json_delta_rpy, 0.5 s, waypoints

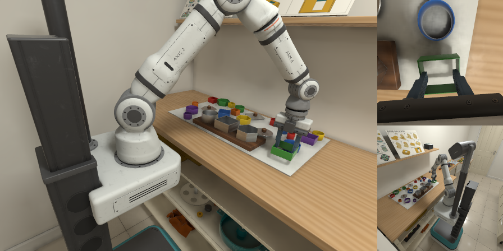R 508 -289 60, 0 0 -100, 15 -99 0, 49. Base. Camera -187 -531 433, 59 68 -43, 77 -64 4

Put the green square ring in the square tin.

{"arm": {"position": {"x": -1.6, "y": 92.5, "z": 59.4}, "rotation": {"roll": 0.0, "pitch": -0.1, "yaw": 0.1}, "grip": 0.48}, "base": {"forward": 0.1, "left": 0.1, "turn_left": -0.1}}
